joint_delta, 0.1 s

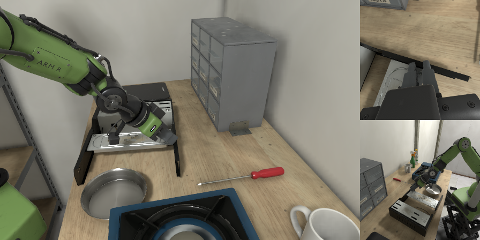R joints -49 42 32 105 21 -5 -6, 231 509 938, 26 58 -77, 91 -41 0, 13. Torso joints 193. Camera 563 84 1335, -48 69 -54, 83 56 -2

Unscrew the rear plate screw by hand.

R444506494487595504619500
